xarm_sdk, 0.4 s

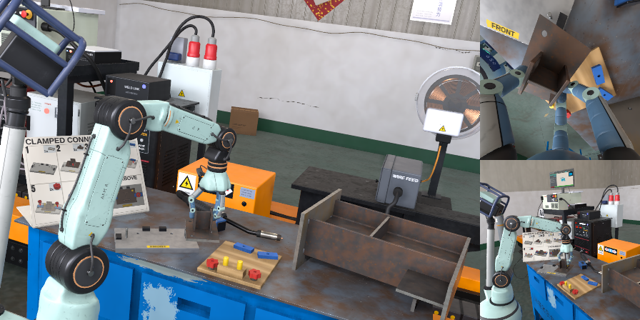R 387 -171 1036, 1 -1 -100, 48 -88 1, 34, tips 0 -60 146, 5 6 146, -5 5 146. Base. Camera -982 -718 1624, 91 32 -26, 36 -92 13
arm.set_servo_cartesian([387.1, -171.3, 1036.2, 179.2, -0.1, 28.8])
arm.set_gripper_position(204)
arm.move_thumb(0.0, -60.4, 146.2)
arm.move_index(5.0, 5.5, 146.0)
arm.move_middle(-4.9, 5.5, 146.1)
base.move(0.0, 0.0, 0.0)

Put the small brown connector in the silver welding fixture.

arm.set_servo_cartesian([376.3, -124.7, 1040.4, 180.2, -0.1, 5.3])
arm.set_gripper_position(214)
arm.move_thumb(0.0, -30.5, 143.0)
arm.move_index(-20.4, -11.5, 123.1)
arm.move_middle(20.7, -11.6, 123.2)
base.move(-0.2, 0.1, 0.0)
